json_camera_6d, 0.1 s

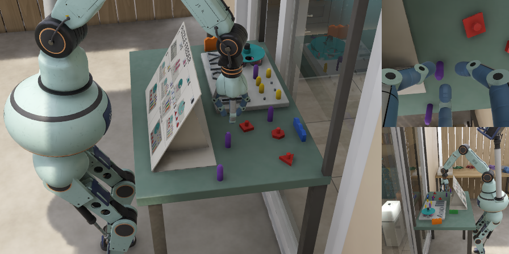R 122 -38 1436, 5 77 64, 87 28 -40, 30, tips 0 -23 147, 20 12 147, -20 11 147. Base. Camera 978, -3 -78 -63
{"arm": {"position": [0.122, -0.038, 1.436], "rotation": [0.485, -0.573, 0.660, 0.873, 0.278, -0.401], "gripper": 0.030, "thumb": [0.000, -0.023, 0.147], "index": [0.020, 0.012, 0.147], "middle": [-0.020, 0.011, 0.147]}, "base": [0.000, 0.000, 0.000]}

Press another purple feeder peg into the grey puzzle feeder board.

{"arm": {"position": [0.113, -0.013, 1.422], "rotation": [0.553, -0.541, 0.634, 0.832, 0.327, -0.448], "gripper": 0.030, "thumb": [0.000, -0.023, 0.147], "index": [0.020, 0.012, 0.146], "middle": [-0.020, 0.011, 0.147]}, "base": [0.000, 0.000, 0.000]}
